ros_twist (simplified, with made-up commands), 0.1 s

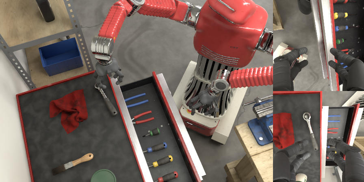R 618 -369 489, 9 4 -100, -71 70 -3, 45, tips 18 -31 147, 18 30 146, -18 30 146, -18 -30 146. L 487 22 285, 30 -22 -93, 52 -78 35, 55, tips 18 36 147, 18 -35 147, -18 -35 147, -18 35 147. Camera 1172 107 1755, -39 -24 -89, -45 89 -5

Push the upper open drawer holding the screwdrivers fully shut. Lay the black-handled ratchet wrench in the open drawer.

right_twist: {linear: {x: 0.075, y: -0.018, z: -0.080}, angular: {x: -0.01, y: -0.07, z: 0.32}}
right_gripper: {position: 0.050}
right_thumb: {thumb_x: 0.000, thumb_y: 0.000, thumb_z: 0.000}
right_index: {index_x: 0.000, index_y: 0.000, index_z: 0.000}
right_middle: {middle_x: 0.000, middle_y: 0.000, middle_z: 0.000}
right_ring: {ring_x: 0.000, ring_y: 0.000, ring_z: 0.000}
left_twist: {linear: {x: -0.024, y: -0.023, z: -0.144}, angular: {x: -0.18, y: -0.13, z: 0.24}}
left_gripper: {position: 0.056}
left_thumb: {thumb_x: 0.000, thumb_y: 0.000, thumb_z: 0.000}
left_index: {index_x: 0.000, index_y: 0.000, index_z: 0.000}
left_middle: {middle_x: 0.000, middle_y: 0.000, middle_z: 0.000}
left_ring: {ring_x: 0.000, ring_y: 0.000, ring_z: 0.000}
